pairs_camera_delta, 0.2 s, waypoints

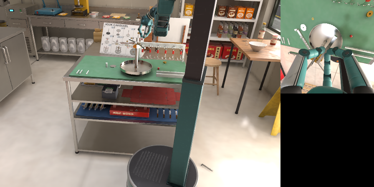R 27 -442 1753, -21 83 52, 88 39 -28, 3, tips 0 -15 152, 6 4 148, -6 4 148. Base. Camera 1558, 4 -87 -49

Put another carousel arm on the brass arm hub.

position x=-11 y=+3 z=+6 rotation rx=+0.5 ry=+2.6 rz=+2.5 grip=-3 thumb thumb_x=+0 thumb_y=+16 thumb_z=-9 index index_x=-13 index_y=-7 index_z=-8 middle middle_x=+13 middle_y=-8 middle_z=-8 | base forward=+0 left=+0 turn_left=+0.0
